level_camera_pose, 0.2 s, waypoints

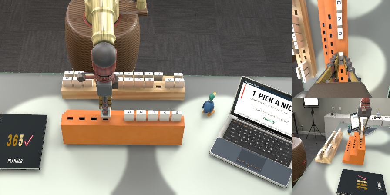R -87 1400 1104, -1 100 0, 2 0 -100, 15. Camera 1590, 3 77 64, 100 -4 0
R478850526499600500502500400015

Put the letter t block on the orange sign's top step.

R478852526500600500502500400008
